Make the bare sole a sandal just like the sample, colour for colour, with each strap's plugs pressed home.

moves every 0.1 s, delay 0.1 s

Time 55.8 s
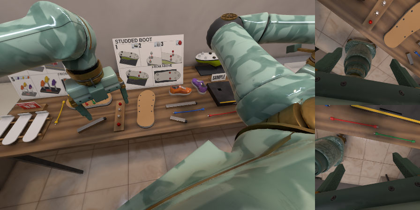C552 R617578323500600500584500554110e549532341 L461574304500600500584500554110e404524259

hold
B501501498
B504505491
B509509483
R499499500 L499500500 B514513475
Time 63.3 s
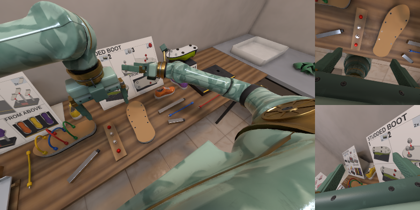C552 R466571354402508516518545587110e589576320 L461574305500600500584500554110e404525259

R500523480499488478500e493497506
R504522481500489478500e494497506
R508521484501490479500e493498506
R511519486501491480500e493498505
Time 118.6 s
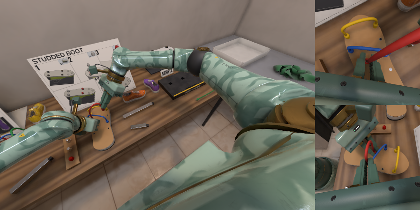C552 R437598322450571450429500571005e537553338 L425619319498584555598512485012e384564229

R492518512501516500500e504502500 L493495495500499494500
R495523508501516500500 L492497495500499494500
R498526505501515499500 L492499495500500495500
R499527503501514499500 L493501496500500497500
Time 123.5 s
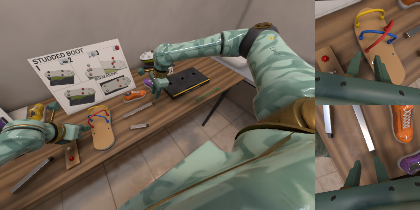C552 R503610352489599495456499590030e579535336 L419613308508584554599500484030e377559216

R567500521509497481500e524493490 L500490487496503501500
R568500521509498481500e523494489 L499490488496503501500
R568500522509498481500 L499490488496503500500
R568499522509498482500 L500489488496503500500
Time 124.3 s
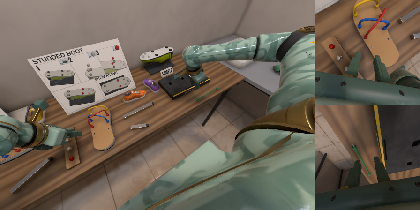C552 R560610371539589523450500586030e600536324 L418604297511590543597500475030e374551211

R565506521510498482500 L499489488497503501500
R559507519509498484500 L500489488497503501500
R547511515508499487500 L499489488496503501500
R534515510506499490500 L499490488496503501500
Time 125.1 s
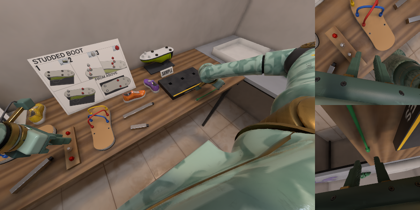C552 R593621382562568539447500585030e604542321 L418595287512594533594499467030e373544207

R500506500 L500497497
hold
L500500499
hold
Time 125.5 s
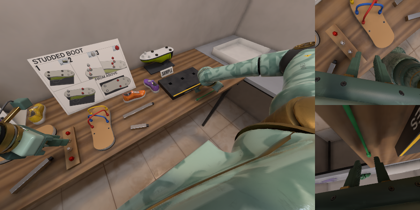C552 R593624383562568539447500585030e603542322 L418594286511594532594500467030e373543207

R500500500
R501502501500500500488
R504504502
R507507505500499500500
R509510507
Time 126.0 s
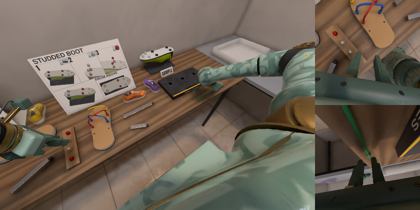C552 R594625384562568539447500585018e603543322 L418594286511594532594500467030e373543207

R509511506500499500500
R506510505
R504508502
R501505501
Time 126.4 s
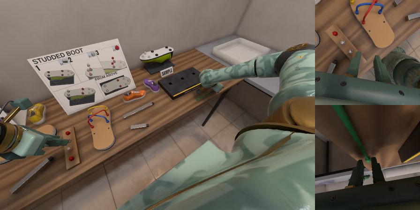C552 R597630386561568539446500584018e601544323 L418594286511594532594500467030e373543207

R500503500
hold
hold
hold
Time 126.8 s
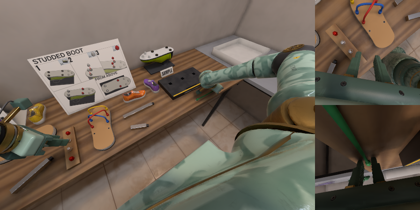C552 R597631386561568540446500584018e601545324 L418594286511594532594500467030e373543207

R500500499500500500482 L500499500500500500511
hold
R500500501
hold
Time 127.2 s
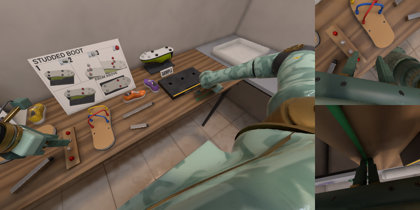C552 R597631386561568540446500584005e601545324 L417594286511594532594500467041e373543207

R500498501 L501500500
R500496500
R500491499500500501500 L502501501
R500486499 L502502502
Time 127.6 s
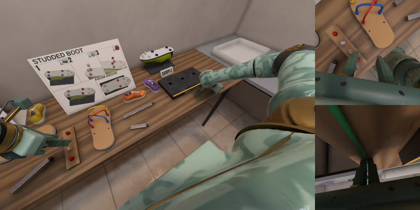C552 R597629386561569540445500584005e602544323 L418594286511594532594500467041e373543208

R499480499498500502500 L502502502
R497474498497500504500 L503502503
R495467496497501506500 L504503504501501501500
R493462495496501507500 L504503504
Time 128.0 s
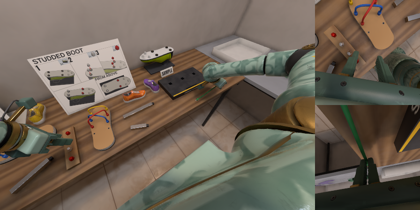C552 R596618385557573537446499584005e608541318 L419596288511594532594500466041e373544210

R490458494495501508500 L503503503
R486457493494501509500 L503503504
R481460490493501511500 L504503504501500500500
R476465487492502512500 L504503504501500501500
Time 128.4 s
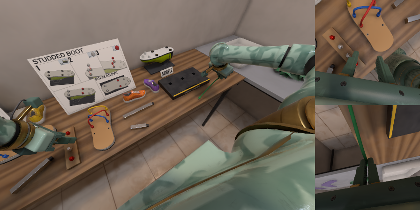C552 R590600382546583530446499584005e613539312 L421597290511594533594501466041e373545212

R470472485492502511500 L504503503
R464479482493501511500 L503503504
R458486479493501512500 L503503504501500500500
R453493477492502512500 L504502504
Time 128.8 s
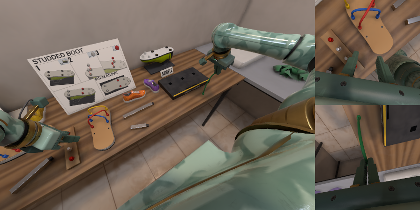C552 R575590374532593520448499585005e612537313 L422599291510594533594502466041e374546214

R449498475492502512500 L504502504501500501500
R447501474493501512500 L503503504
R447502474493501513500 L503503503501500500500
R447502474492501513500 L504503503501500500500
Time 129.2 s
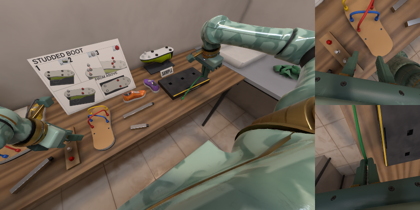C552 R553590363516598510450499586005e607536318 L424600293509593534594503466041e375547216

R446501473492501513500e486493514 L504503504
R446500474493502513500e485492513 L503503504
R447500474493502513500 L503502504501500501500
R447500473493501513500 L504502504
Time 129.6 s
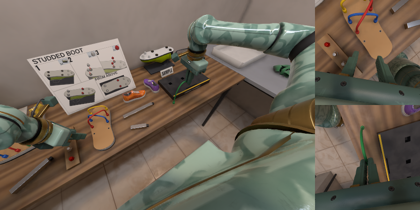C552 R531590352498600499452500588005e600533324 L425601295509593535594504466041e376548219

R447500474494501513500 L504503504
R447500474494501513500 L504503503
R447500474493501513500 L504503503501500501500
R447500474493502513500 L503503504
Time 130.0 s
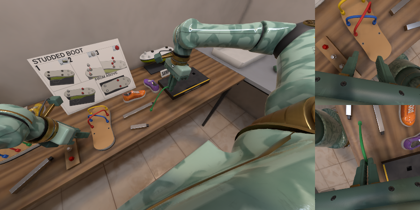C552 R508590341480598490453499588005e591533330 L427603297508593536594505466041e376549221

R447499474493502513500e475501513 L503503504
R447499474494501513500e475502512 L504503504501500500500
R447499474494501513500e472505512 L504502504
R448500474494501513500 L504502504
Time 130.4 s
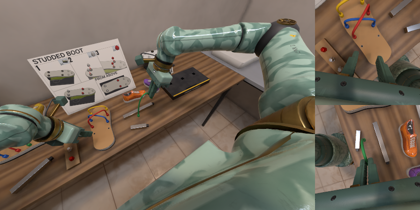C552 R486590329463591482454499589005e580534336 L428604299508593537594506466041e377550223

R448500474494502513500 L503503504
R447498475494502513500 L503503504501500501500
R450499476494501513500 L504503503
R455502477494501512500 L504502503
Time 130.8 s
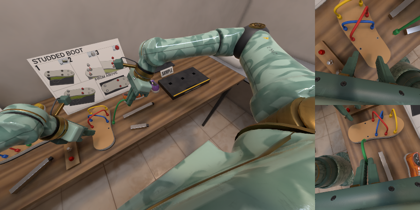C552 R464590318448581474456500590005e566539340 L430605301507592537594507466041e378551226

R461506481495502510500 L504502504501500500500
R468509484497501508500 L504503504
R477511488498501507500e484512500 L503503504501500501500
R484513491498501505500 L504503504
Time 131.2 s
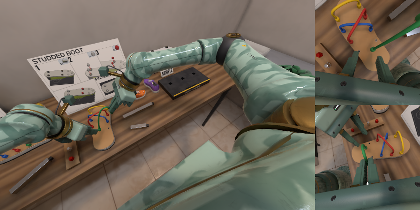C552 R450593311438573471457499590005e557545341 L431607303506592538594508466041e379553227

R491513495 L504502503
R497513498 L503502503
R500510499 L502502502
R500507499 L502501501
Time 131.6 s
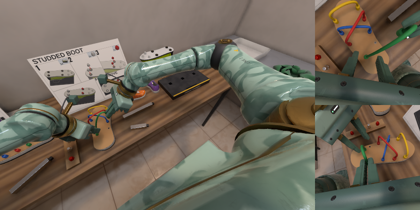C552 R448598310436571470457500591005e555548340 L432608304506592538594508466041e380553229

R500504500 L501500501
hold
hold
hold
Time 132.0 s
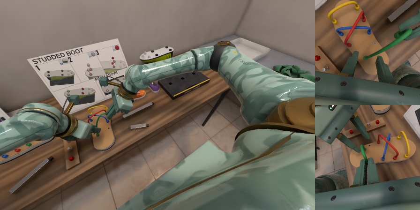C552 R448599310436571470457500590005e555549340 L433608304506592539594508466041e381554230

R500499499 L500505497501501502492
L499511495501502504500
L497518494501502505500
L497522495501502506500
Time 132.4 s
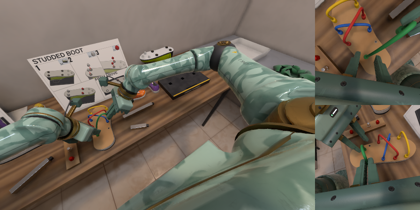C552 R448599310436571470457500591005e555549340 L432613303503592539593513464033e381556229

L499521499500502505500
L501517504500502504500
L501511506
L501506505
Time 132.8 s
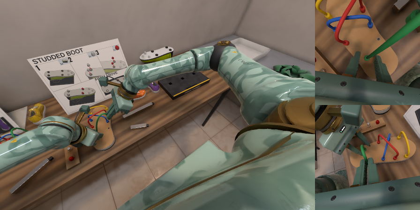C552 R448599310436571470457500591005e554549340 L432621304498592540591518462033e383560230

L501503503
hold
hold
hold
L500499499500500500467
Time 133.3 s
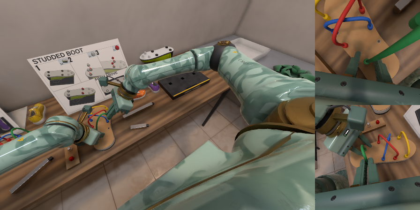C552 R448599310436571470457500590005e555549340 L432622305498592540591518462033e383561231

hold
hold
hold
R500501500500501500500 L501498500501500499500
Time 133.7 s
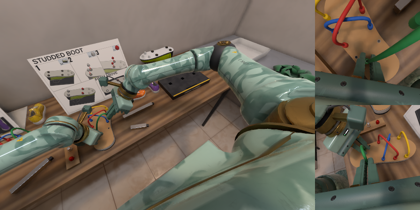C552 R448599310436571470457500591005e555549340 L432622305498592540591518462012e383561231

R498505499500502500500 L501496500502499497500
R495510499500505500500 L498494501503499495500
R492516499500508500500 L495493502504499493500
R490522499500510500500 L493493503505498490500
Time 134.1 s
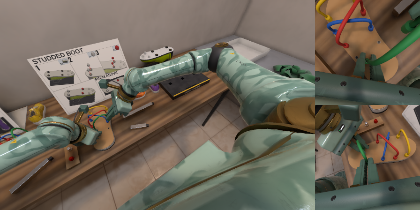C552 R446604310434571475464500593005e553551340 L431619305504590543592513464012e382561227

R489526499500512500500 L490494504506498488500
R489525499501511500500 L488496505507499489500
R492521498501509500500 L489499504506499492500
R495515499500507500500 L492501502504499495500
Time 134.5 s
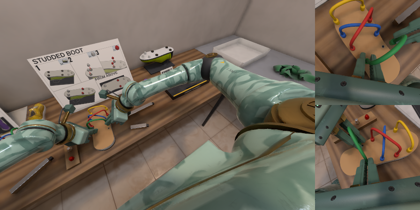C552 R441614309431571485479500598005e548560338 L426618307516584551594502467012e379562219

R498510500 L497502501502500497500
R500505500 L499502500
R500502500
hold
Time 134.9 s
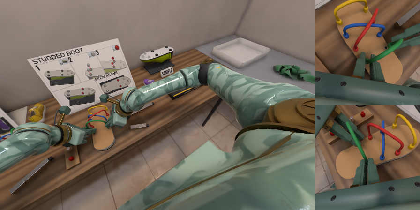C552 R440617309431571487482500598005e548563337 L425619308519583553594500467012e379563217

hold
L500500500
R500499499
R499500498
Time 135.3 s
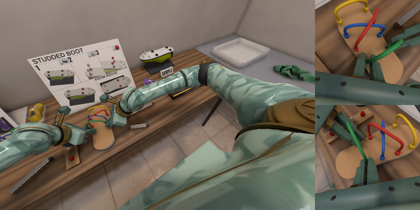C552 R440617309431571487482500598005e547563337 L425619308519583552594500467012e379563217

R498501498 L500501499
R499502499 L500503500
R500502499 L500504500
R500502499 L501503500
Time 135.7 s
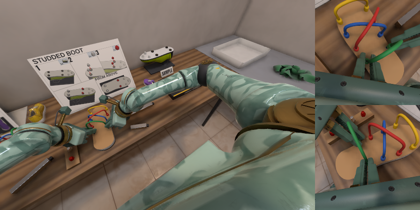C552 R440618309431571487482500598005e547563337 L425620308519583552594500467012e379564217

R500503500 L501504499
R500505500 L501505499
R500506500 L500506500
R501507500 L500508500
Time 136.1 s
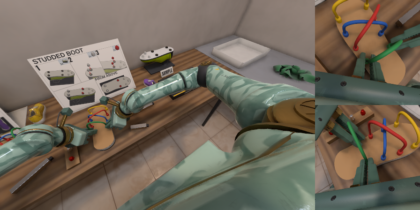C552 R439619309430571487482500598005e547565336 L425622308519583553594500467012e379565217

R501509500 L500509500
R501510500 L500510500
R500510500500500498500 L500510500
hold
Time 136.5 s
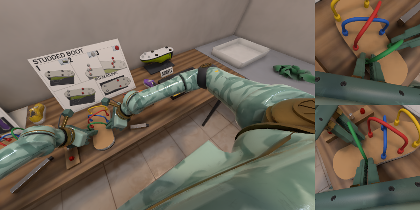C552 R439621309430570487482500598005e547566336 L425623308518583553594500467012e379566217

R500504500 L500506500
R500500500 L500502500e499497502
R500498500 L500501500
hold
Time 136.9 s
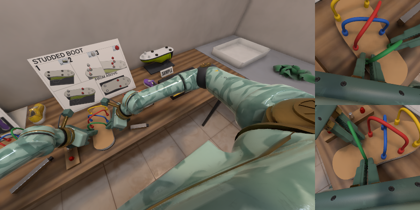C552 R439621309431571487482500598005e547565336 L425623308519583553594500467012e379564217

L500500500500500500500
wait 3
R500500500500500500525 L500500500500500500519
hold
hold
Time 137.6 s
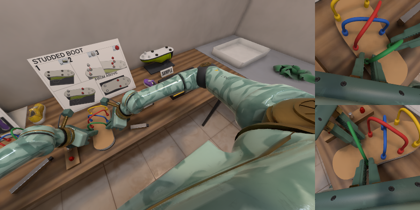C552 R439621309431571487482500598031e546565336 L425623308519583553594500467031e379564217

L501500499
R501499499
R503497500 L500497498
R505495501 L498493496
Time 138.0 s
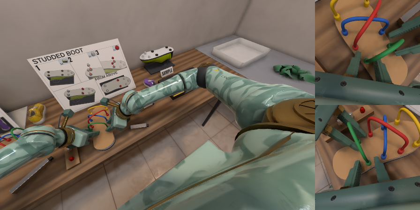C552 R440620309431571487482500598030e547565336 L425623307519583553594500467031e379564217

R509490501 L497488493
R512485501 L497484490
R514480502 L497478489
R514475502 L497472489
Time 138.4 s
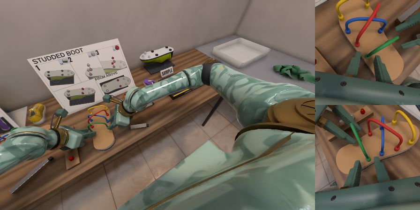C552 R445615310431571487482500598030e552561337 L424616304519583553594500467031e377560213

R513470502 L497469490
R511468501500500500500 L497467492
R509470501 L497469493
R507474501 L498473494
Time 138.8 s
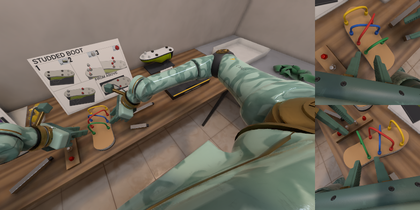C552 R450602311431571488482499598030e558553339 L422603300518583553594500467031e374553209

R505481500e505485502 L499480496
R504487500e504489502 L499487497
R502493500e502495501
Re501499500 L501498500
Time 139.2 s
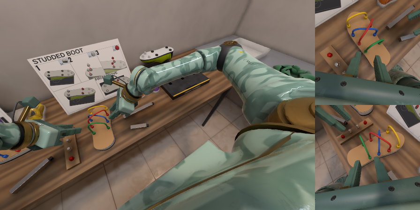C552 R452596311431572488482500598030e559549340 L422596298519583553594500467031e373550208

hold
hold
hold
hold
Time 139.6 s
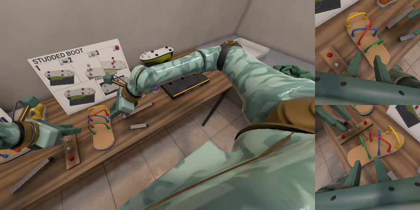C552 R452596311431571488482500598030e559549340 L422597299519583553594500467031e374550208

hold
hold
hold
hold
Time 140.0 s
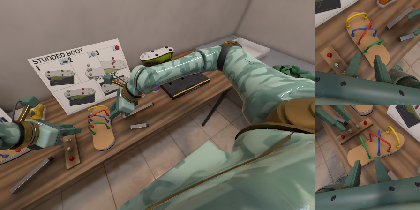C552 R452596311431571488482500598030e559549340 L422597299519583553594500467031e374550208

hold
hold
hold
hold
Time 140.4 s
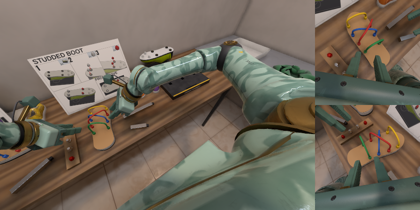C552 R452596311431571488482500598030e559549340 L422597299519583553594500467031e374550208

done
